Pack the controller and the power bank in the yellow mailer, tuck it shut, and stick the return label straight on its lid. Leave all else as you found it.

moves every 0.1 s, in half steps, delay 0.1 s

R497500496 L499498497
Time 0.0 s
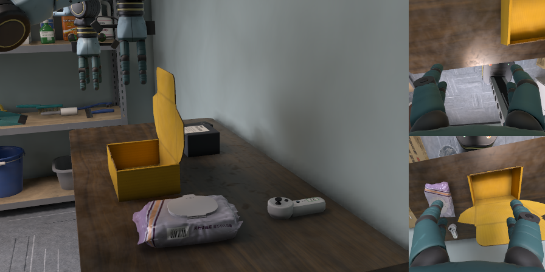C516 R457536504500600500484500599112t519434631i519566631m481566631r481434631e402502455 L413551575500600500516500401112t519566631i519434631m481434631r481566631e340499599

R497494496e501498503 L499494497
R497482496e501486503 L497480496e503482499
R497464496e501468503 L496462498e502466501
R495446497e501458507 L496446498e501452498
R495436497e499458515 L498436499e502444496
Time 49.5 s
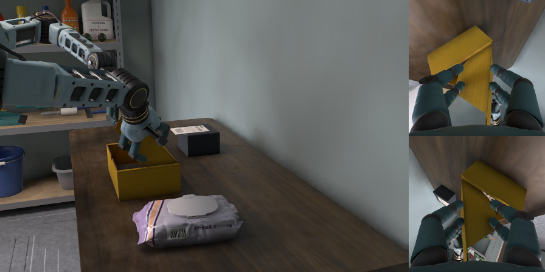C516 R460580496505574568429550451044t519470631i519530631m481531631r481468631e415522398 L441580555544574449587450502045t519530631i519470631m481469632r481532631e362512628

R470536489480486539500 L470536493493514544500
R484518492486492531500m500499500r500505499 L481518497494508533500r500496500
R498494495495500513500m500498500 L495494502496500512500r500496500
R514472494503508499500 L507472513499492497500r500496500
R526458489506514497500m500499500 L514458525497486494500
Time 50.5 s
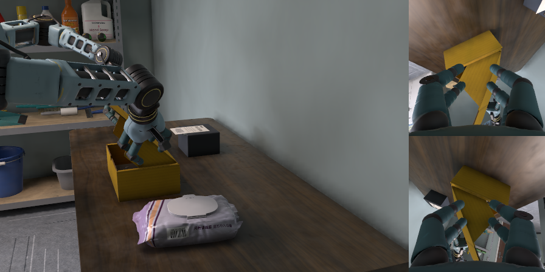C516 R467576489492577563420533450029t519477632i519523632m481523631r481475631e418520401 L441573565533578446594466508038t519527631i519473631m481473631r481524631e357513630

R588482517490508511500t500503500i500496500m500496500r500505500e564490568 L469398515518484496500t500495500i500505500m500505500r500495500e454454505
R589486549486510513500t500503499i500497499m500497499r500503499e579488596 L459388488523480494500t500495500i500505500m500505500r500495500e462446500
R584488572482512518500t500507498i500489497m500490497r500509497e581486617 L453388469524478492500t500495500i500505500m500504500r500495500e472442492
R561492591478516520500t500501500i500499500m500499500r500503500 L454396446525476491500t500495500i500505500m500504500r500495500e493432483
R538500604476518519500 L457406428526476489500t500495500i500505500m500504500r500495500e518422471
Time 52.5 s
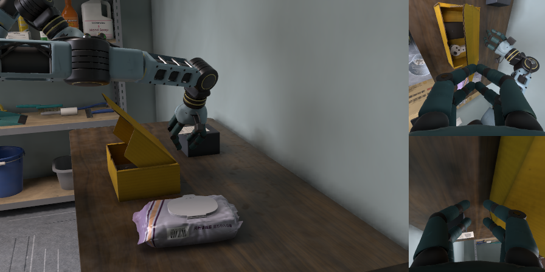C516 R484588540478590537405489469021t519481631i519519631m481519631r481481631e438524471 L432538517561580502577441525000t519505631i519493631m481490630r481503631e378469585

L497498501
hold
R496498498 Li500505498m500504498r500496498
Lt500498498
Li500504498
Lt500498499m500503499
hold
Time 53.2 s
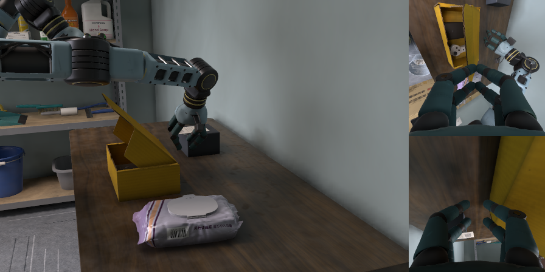C516 R484588540478590537405490469021t519481631i519519631m481519631r481481631e438524470 L432538517560580502577441525000t519506631i519493631m481490631r481503631e378469585

hold
R490502497 L481520492500500496500
R482506495 L468538488502498492500e502490470
R477510492 L475546491e507494470
R476512490500498500500 L498538499502500496500
R480510492 L517534507503500495500
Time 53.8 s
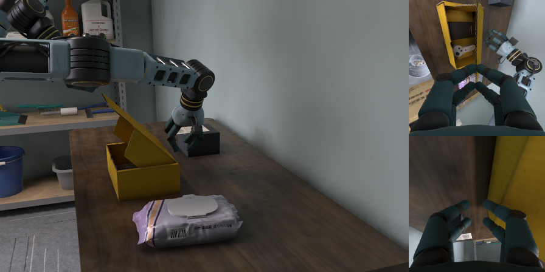C516 R480590538478590537406490469021t519481631i519519631m481519631r481481631e439524466 L429546516564577503574438525000t519505631i519493631m481490631r481503631e379468580

R482508495 L524530510502500492500t500498499
R486504497 L520524508
L513518505502500496500
R493498496 L505514503r500497498
L500514500
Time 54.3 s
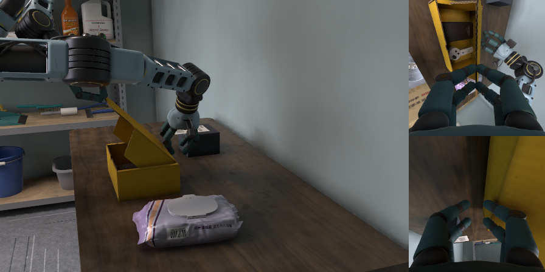C516 R478591538478590537406490469021t519481631i519518631m481519631r481481631e440523463 L433550517566575504572435524000t519505630i519494630m481490631r481503631e381469578

R494498499i500501500 L494518499t500496498i500506497m500507497r500493496
L489526499
Ri500503500 L486534497502500492500
L486542497503500486500r500493497
Ri500505501 L486548497506500480500t500496499i500506498m500507497r500492497
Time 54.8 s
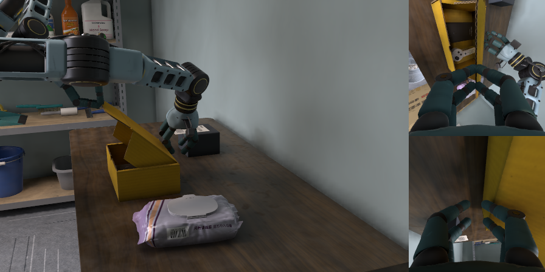C516 R478590538478590537406490468016t519481631i519514629m481519631r481481631e440523463 L430556516570571506568431523000t518504629i519494629m481491630r481503630e383470574

R496502500i500507502 L486552497507500479500e520512432
Ri500510503 L492556498508500477500e523520426
Ri500512504 L497558501509502475500e533536434
Ri500515504 L505560503509502475500e544556446
Ri500518505 L512558504506502476500e548566460
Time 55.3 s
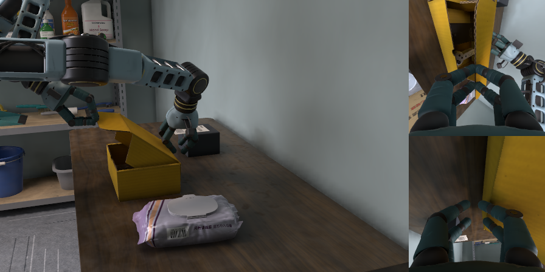C516 R478590538478590537406490468013t519481631i519511629m481519631r481481631e440523463 L428566516580559510557420518000t518502629i519493630m481491630r481503630e389476560

Ri500519504 L517550507e545566483
Ri500518504 L523542508e539560507
Ri500517503 L530534511500500500500i500508497e532550533
Ri500516503 L534528513497500505500m500508497e526546550
L534524513495500513500t500496499i500510496m500509497r500491496e519538562
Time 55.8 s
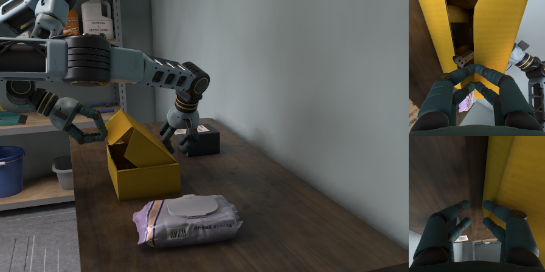C516 R478590538478590537406489468021t519481631i519518630m481519631r481481631e440523462 L433576517583555510553417517000t519503630i519492631m481491630r481503630e398489561

Ri500515503 L534522513493500517500t500495498i500512495m500510496r500490495e513526561
L532518512493500521500i500514494m500512495r500489494
Ri500515503 L528514510492502519500t500493496i500515493m500513494r500487493
L519508508495502513500t500492496i500516492m500514493r500486492
Li500517492m500515493r500485492
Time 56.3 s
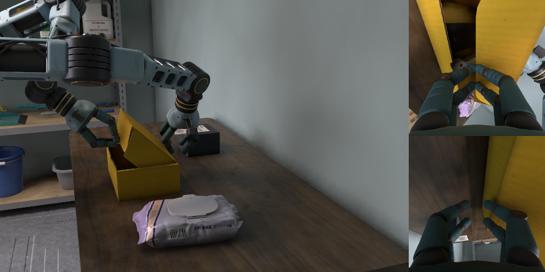C516 R478590538477590537406489468022t519481631i519519631m481519631r481481631e440523462 L440580519575566507563425521000t518503630i519492631m481491630r481502630e399492571

L502500501499500502500t500491496i500518491m500516492r500484491
Lt500493497i500515493m500513494r500487493
Ri500514503 Lt500501500i500504498m500502499r500498499
R494502499 L497498501499500502500
R496492500 L486492497497500510500i500504498
R493472501501502498500 L472486492492500519500i500504498
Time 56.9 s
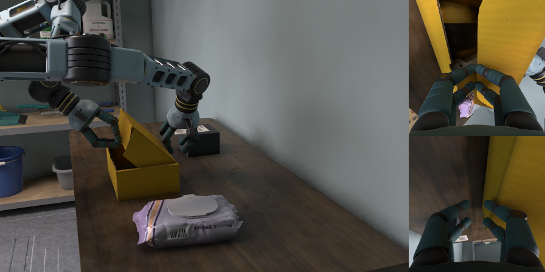C516 R478590538477590537406489468024t519481631i519521632m481519631r481481631e440523462 L439580519573568507565427522000t518504630i519492631m481490631r481503631e399492573

R473418495504502493500 L469484490492500520500r500497498
R448370484504502488500i500509501 L475486491493500517500
R416370471504500488500i500501500e494406400 L485492494497500510500
R397404464504500493500i500491498e485422404 L492498498498500508500
R402450467502498496500i500489498 L496502500497500505500
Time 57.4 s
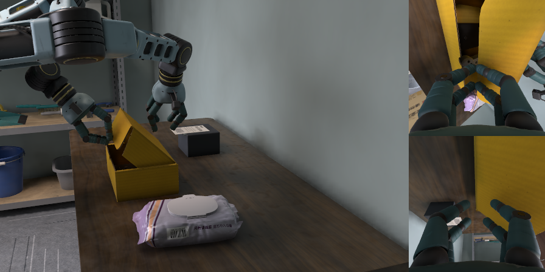C516 R464568533485591540405498469029t519481631i519527633m481519631r481481631e439507445 L434578518564576504573437525000t518505630i519492631m481490631r481504630e397490577

R421482474501498498500i500490498 L500506500497500505500
R444506482501498498500 L505512503496500507500
R459520488502500496500 L511520506498500508500
R469526490 L512524507e505512503
R472528492 L509528505e506512497
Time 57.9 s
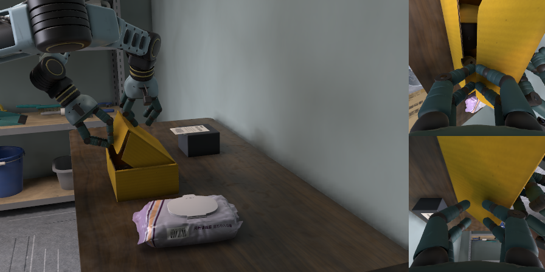C516 R453570530487590541405501469017t519481631i519515630m481519631r481481631e437504436 L436581518561579503576441526000t518504629i519491631m481490631r481504630e398492578

R477530492i500505501 L502524501t500501500i500504498
R479532493 L494522499
R480534494i500508502 L486514497t500498499i500510496m500508496r500491496
R480538494i500509503 L480508494t500495497i500514493m500513494r500487493
R483542493i500511503 L470496493499502502500t500502500i500504498m500503498r500497498
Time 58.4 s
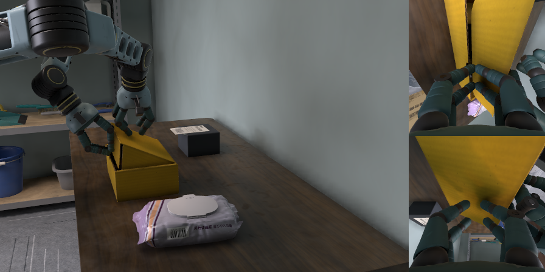C516 R449576528487590541405500469016t519481631i519513629m481519631r481481631e437506435 L434585518561579503576441526000t518503629i519492631m481491630r481503630e399494576

R485542494i500512504 L461486497i500503499m500502499r500498499
R486538497i500512503 L457476513i500502499m500501499
R488534498 L462472534r500498499e480472530
R491532500 L483466563502498496500t500504501i500498500m500498500r500503500e469464551
R494528499 L505464589505496496500t500512502i500490501m500492501r500513501e457462572
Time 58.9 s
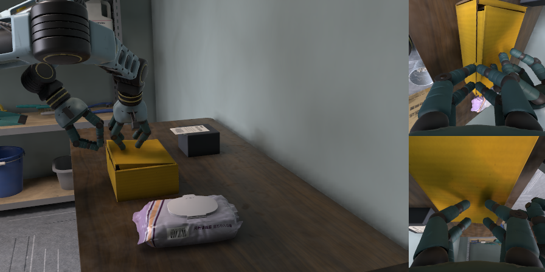C516 R447584527487590541405500469025t519481631i519522632m481519631r481481631e438509435 L427580522561579502577441525000t518507629i519492630m481490630r481504630e396489581

R496522500i500504501 L534470604507496495500t500517501i500485501m500488501r500518501e452470579
R497510501t500498500i500505501m500502500r500498500 L553478609510494494500r500516501e454480575
R497486501i500503500 L564488610511494492500t500507500r500513501e459490564
R502462496t500498500i500497499r500498500 L566496611511492492500i500497500r500505500
R525452479496500498500i500495499 L567506610512494490500t500499500m500499500e473530569
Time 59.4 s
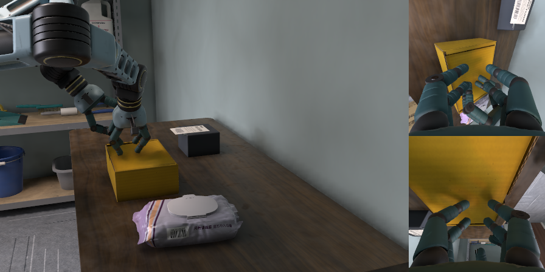C516 R447583527487590540405500469030t519479631i519525632m481521631r481480631e438509435 L440576549565576510572435524029t518523631i519478631m481478631r481522631e386485597

R550456456491500495500i500495499 L567514610512494490500t500499500r500499500e476562580
R575468435488500493500 L565526609512494490500i500501500m500501500e476588584
R591476421487500491500 L565536609512492490500e475598577
R597482415485500490500 L564544606512492490500t500499500e475598564
R597482415485500490500 L561548600510494489500i500501500e482580543
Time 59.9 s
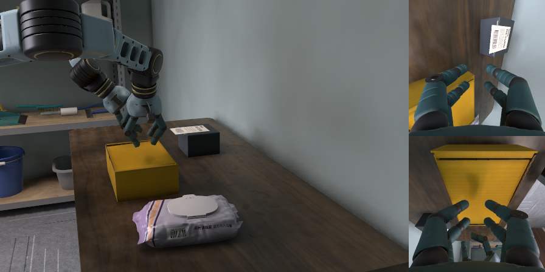C516 R463577514491594533405502469026t519479631i519522631m481521631r481479631e435506428 L454582570568571518567429522028t518522631i519478631m481479631r481522631e380502614

R582482430487500491500 L550544581509496491500e488564527
R564486448488500493500 L536536560506496492500e494552515
R536492469 L521522534e498534508
L508510515e502520501
R502498496 Le499508502
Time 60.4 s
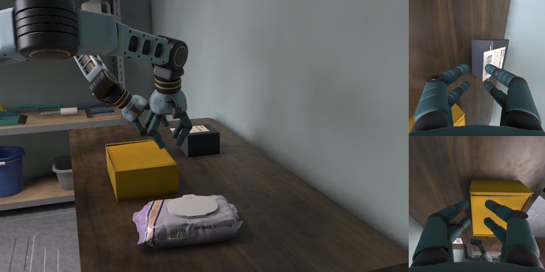C516 R476575503495596526405504469026t519479631i519521631m481521631r481479631e435506427 L462589583571567523564426521026t518521631i519479631m481479631r481521631e378512618

hold
hold
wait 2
L499500497
R500500500
hold
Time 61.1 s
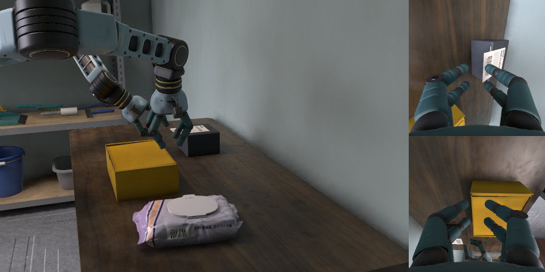C516 R476575503495596526405504469026t519479631i519521631m481521631r481479631e435506427 L462589583571567523563426521026t518521631i519479631m481479631r481521631e378513618

hold
hold
L516506504
L533512511
L544516514
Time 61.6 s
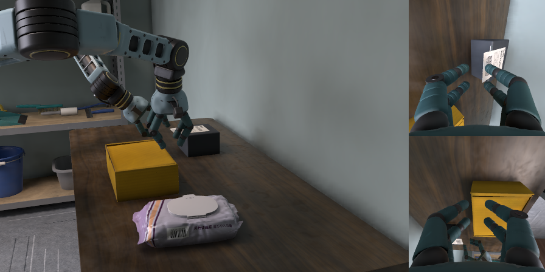C516 R476575503495596526405504469026t519479631i519521631m481521631r481479631e435506428 L466591584571567523564426521026t518521631i519479631m481479631r481521631e380514617

L544512514
L543506513
L536502512
L523498508e517498484
Le509496491
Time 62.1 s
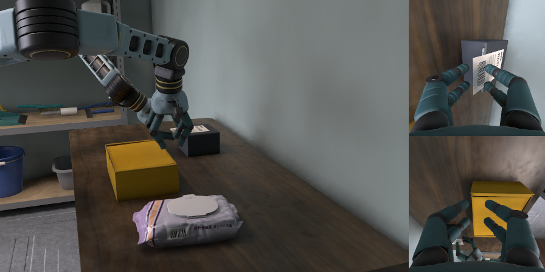C516 R476575503495596526405504469026t519479631i519521631m481521631r481479631e435506427 L474592586571567523564426521026t518521631i519479631m481479631r481521631e383515614

hold
Lt500496500i500505500m500505500r500495500
R497498501
Lt500496500i500505500m500505500r500495500
Lt500496500i500505500m500505500r500495500
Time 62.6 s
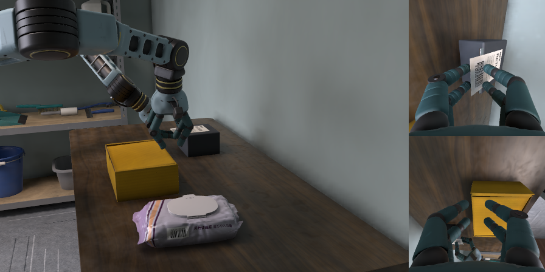C516 R476575503495596526405504469026t519479631i519521631m481521631r481479631e435506428 L474592586571567523563426521017t518517631i519484631m481483631r481517631e384515614

Lt500496500i500505500m500505500r500495500
Lt500496500i500505500m500505500r500495500
Lt500496500i500505500m500505500r500495500
Lt500496500i500505500m500505500r500495500
Lt500496500i500505500m500505500r500495500
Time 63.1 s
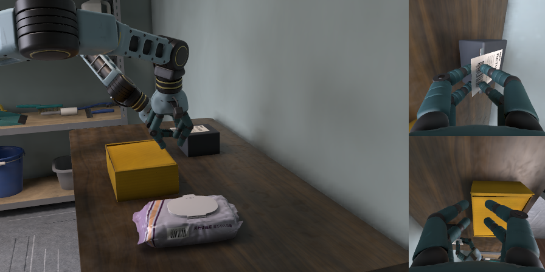C516 R476575503495596526405504469026t519479631i519521631m481521631r481479631e435506428 L474592586571567523563426521006t518512631i519490631m481490631r481511631e384515614

Lt500496500i500505500m500505500r500495500
Li500505500m500503500r500500499
Lt500494497i500511495m500510495r500488494
Lt500488493i500520488m500520488r500478487
Lt500483490i500526482m500526483r500471482
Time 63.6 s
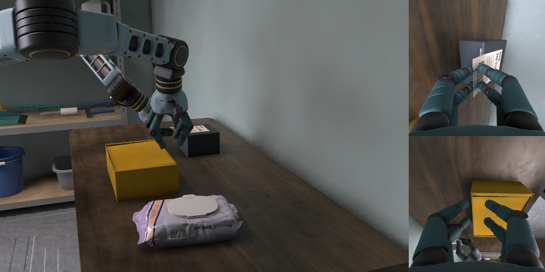C516 R476575503495596526405504469026t519479631i519521631m481521631r481479631e435506428 L474592586571566523563425521000t518509630i519495631m481494630r481509631e384515614

Li500524484m500523485r500472483
Li500523485m500522486r500473484
hold
hold
L498488499
L502470501
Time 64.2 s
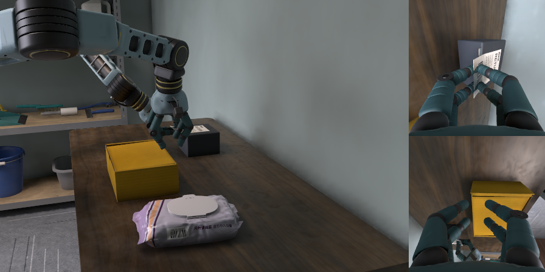C516 R476575503495596526405504469026t519479631i519521631m481521631r481479631e435506428 L474591586571566523563425521000t518507629i519496630m481495629r481507630e383514614

L504450502
L504436502
L508420502i500521486m500521487e491456500
L510412498
L501416476
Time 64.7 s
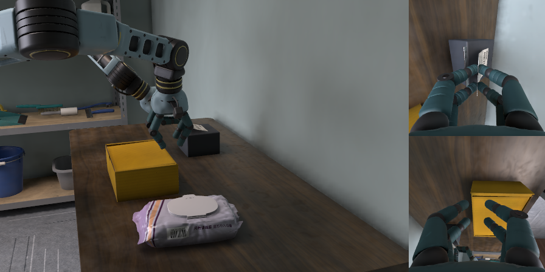C516 R476575503495596526405504469026t519479631i519521631m481521631r481479631e435506428 L476579587571567523563425521000t518507629i519497629m481496629r481507630e381507615

L487430448
L468448420
L457464401e524474467
L451476391e530476459
L450482388e536480453
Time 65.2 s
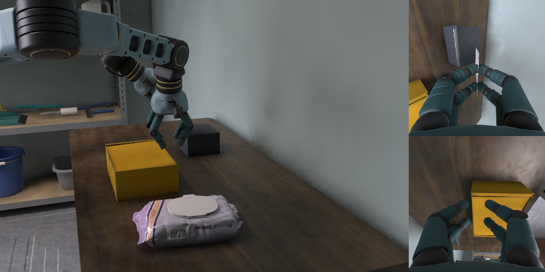C516 R476575503495596526405504469026t519479631i519521631m481521631r481479631e435506428 L471566572571567523563425521000t518507629i519497629m481496629r481507630e384500610

L449486387e539484448
L449490387i500520487
L449496387
L450502388
L453508387e545502420
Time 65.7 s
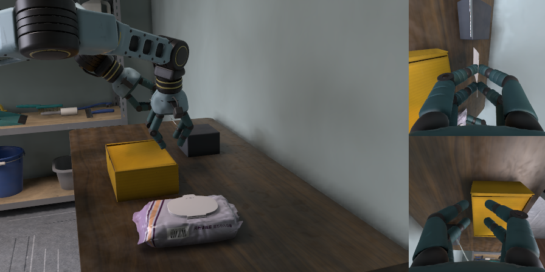C516 R476575503495596526405504469026t519479631i519521631m481521631r481479631e435506428 L459564545571567523563425521000t518507629i519497629m481496629r481507630e393498597

L458512390
L467514408
L476512433
L486508463
L492502485500502500500
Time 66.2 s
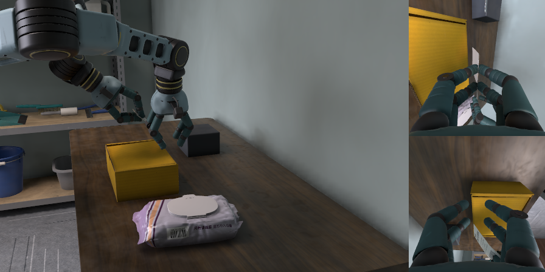C516 R476575503495596526405504469026t519479631i519521631m481521631r481479631e435506428 L452566526571567523563425521000t518507629i519497629m481496629r481507630e400499582

hold
hold
hold
hold
hold
L498500504
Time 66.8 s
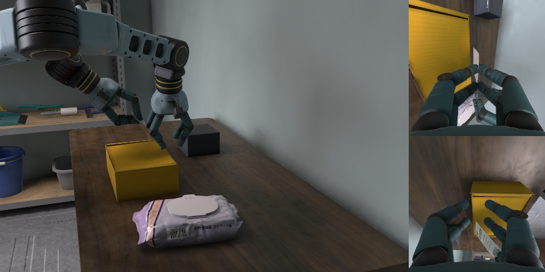C516 R476575503495596526405504469026t519479631i519521631m481521631r481479631e435506428 L452566525571567523564425520000t518507629i519497629m481496629r481507630e400499582

L497500505
hold
L496498503
hold
hold
R493500505500500496500 L497514501
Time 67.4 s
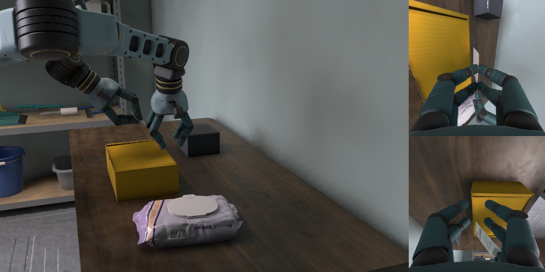C516 R476575503495596526405504469026t519479631i519521631m481521631r481479631e435506428 L452567526571567523564425520000t518507629i519497629m481496629r481507630e400499582

R488502510497502492500 L497530501i500520488m500520488r500474483
R484504517496502491500 L493536501
R482504526492502494500 L488532498
R478506545488502493500 L475532496
R474508563483502493500 L466536491
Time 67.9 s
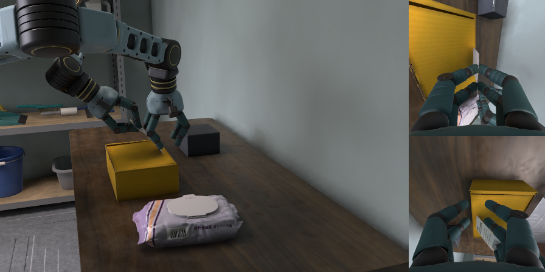C516 R473576508501598521405508470026t519479631i519521631m481521631r481479631e435504431 L450574525571567523564425520000t518507629i519497629m481496629r481507630e401503581

R471510582480502492500 L463544492
R469514594477502492500e513486617 L466548491e510522476
R466526599477502492500e507494628 L474548493
R466538595481502492500 L482542495
R475548564488500493500 L489526499
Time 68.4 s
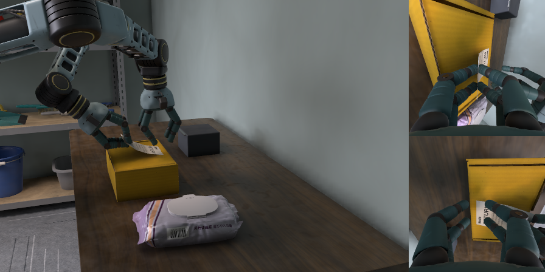C516 R467582528507600504405508470026t519479631i519521631m481521631r481479631e438502456 L444584524571566523563425520000t518507629i519497629m481496629r481507630e403508576

R486552531495500497500 L494512499
R495546506
R498536499 Lt500488494i500515492m500515492r500479488
Lt500496499i500505498m500505498r500493497
R501520498 Lt500501500i500499500m500499500r500501500
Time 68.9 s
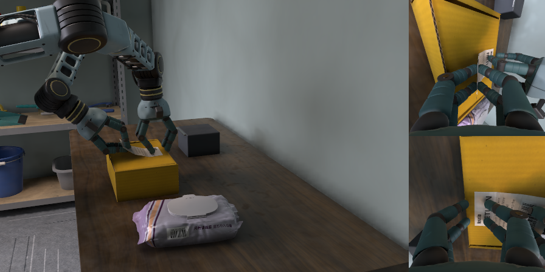C516 R466588530507600502405507470024t519479631i519520630m481519630r481479631e438506462 L444585523571566523563425520000t518508630i519496630m481495629r481508631e403509576

Lt500503500i500497500m500497500r500503500
Rm500503502 Lt500505500i500495500m500495500r500504500
Ri500503502 Lt500510501i500488501m500489501r500509500
Lt500507501i500486500m500489501
Rm500504503 Li500486500m500492501
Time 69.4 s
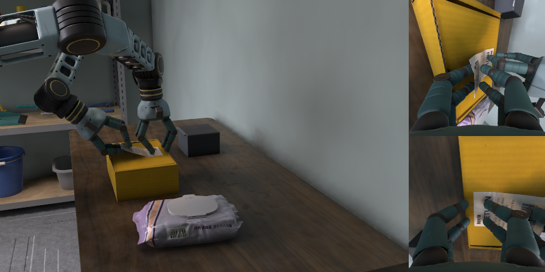C516 R466588530506600502405507470024t519479631i519520630m481519630r481479631e438506462 L444585523571567523563425520014t518517630i519486631m481486630r481515631e403509576

Ri500503503 Li500489500
Ri500504503m500505503
R501518498
L496500500499498502500
Li500498500
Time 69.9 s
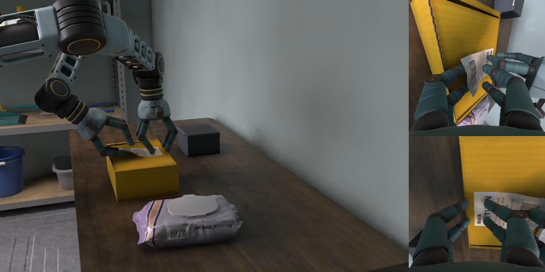C516 R466588530506600502405507470025t519479631i519520631m481520631r481479631e438506462 L444585523571567523563425520023t518517630i519478631m481483631r481518631e403509576

Ri500504503m500506503 Li500499500
L498498499i500500501
Ri500505503
Rm500507502 L498498499i500502500
L492500498498500508500t500501501i500504500
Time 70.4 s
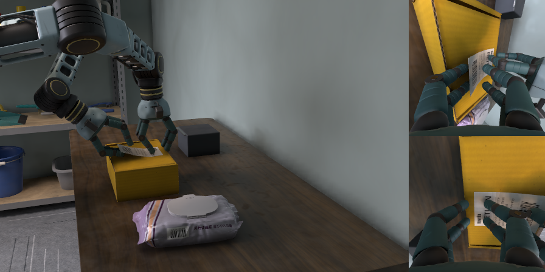C516 R466588530506600502405507470025t519479631i519520631m481519631r481479631e438506462 L443585523571567523564426521023t518517630i519478631m481483631r481518631e403509576

Ri500506502 L484502496496500516500
Rm500508502 L471500491491500525500
Ri500506502 L461498488489500533500
L450492487488500536500
R501518498t500498500i500508502m500510501r500498500 L444488495488500536500
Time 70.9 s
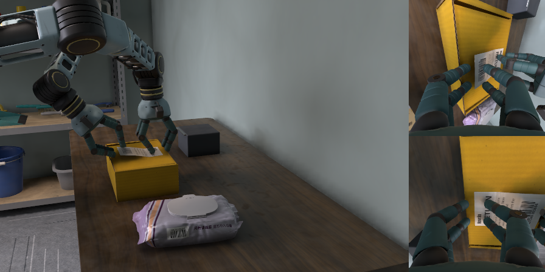C516 R466588531506600502405507470025t519479631i519520631m481520631r481479631e438506462 L436585521557580519576440524021t518518631i519481631m481483631r481518631e402509580

R501502498499500502500i500509502m500511501 L448480522484502535500
R495486497498500504500i500509502 L456474554479506532500t500505500i500495500m500494501r500505501
R472482490498500504500i500509502m500509501 L470470579476506528500
R446484483i500504500m500501500 L482470590475506525500i500496500m500495500r500505500e422490631
R449504485i500497499m500495499 L496472597476504524500
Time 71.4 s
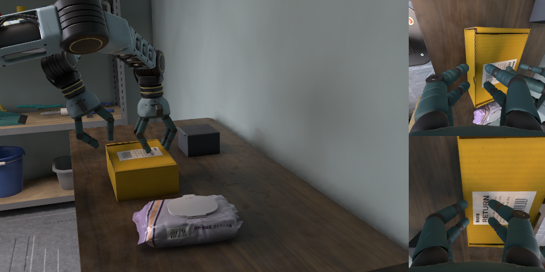C516 R462586529504600501405504470035t519477631i519529633m481530632r481477631e438504460 L428580532536593503589464529029t518523631i519477631m481478631r481522631e393507602

R470526489i500495498m500494499 L511474603476504524500
R491530495m500495499 L528478610476502524500
R498518499t500498500i500499499m500499500r500498500 L543482615477502522500
R501498498 L558486621478502520500
R496484498r500497500 L566488620481504519500t500506500i500494500m500494500r500505500
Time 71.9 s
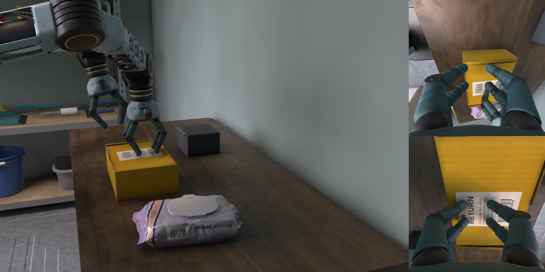C516 R458588528504600501405504470033t519476631i519525631m481525631r481476631e438504459 L435575559518597483594488531030t518523631i519477631m481477631r481523631e374511621

R472480490 L550492585t500517500i500482500m500483500r500517500
R442484481r500499500 L523494542495502504500t500519500i500481500m500481500r500519500
R445506480
R467526485
R492530494
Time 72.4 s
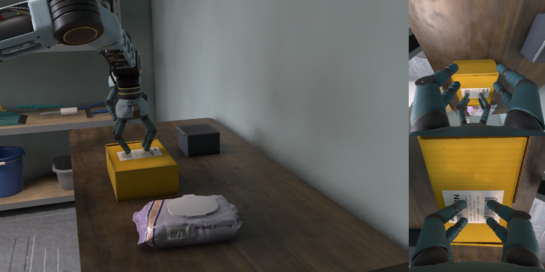C516 R450588526505600501405505470033t519475631i519525631m481525631r481475631e438501456 L440574567514597479595493531068t518543631i519458631m481458631r481542631e371512623

R501516498t500494500i500506500m500505500r500495500
R501496498t500487500i500515500m500515500r500487500
R504478493502500501500t500486500i500518500m500517500r500487500
R512464468506500501500i500517500m500517500r500489500
R522456437511498501500t500497500i500505500m500505500r500496500e492478421
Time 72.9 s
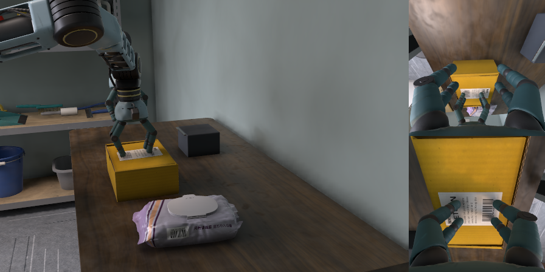C516 R451586524503600502405504470062t519462631i519540631m481540631r481463631e438500453 L440574567514597479595493531069t518543631i519458631m481457631r481543631e371512623

R531460410515498501500i500499500m500499500
R538468398517498502500i500496500
R542472395518500505500m500497500 L499500497
R542476394518500505500
R540476394516500504500
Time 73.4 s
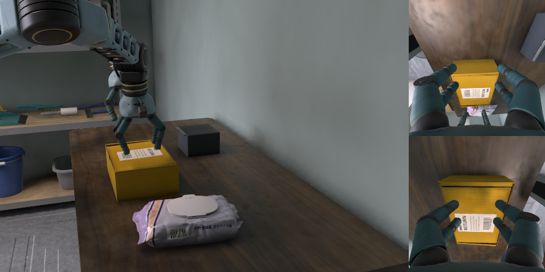C516 R461578501501598517405506470061t519462631i519539631m481538631r481462631e433500426 L440574567514597479595493530069t518543631i519458631m481457631r481543631e371512623

R537476400516498504500
R530480417512498502500
R522484437510500503500
R511492465
R505496487
